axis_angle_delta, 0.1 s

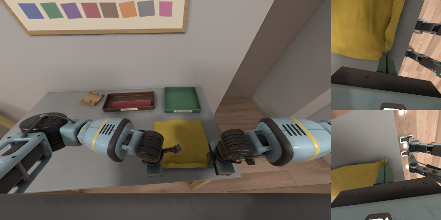R 320 -199 26, -2 5 -100, -100 1 2, 1. L 319 31 26, 0 -6 -100, -100 0 0, 2. Base. Head 0 49. Camera 184 0 547, 66 0 -75, 0 -100 0

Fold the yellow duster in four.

right position: 0.1 0.0 0.4; rotation: -0.17 0.99 0.04 0.3; gripper: 0.0
left position: 0.2 0.1 0.4; rotation: 0.78 0.62 0.00 0.4; gripper: 0.0
base: 0.0 0.0 0.0
head: 0.0 -0.1
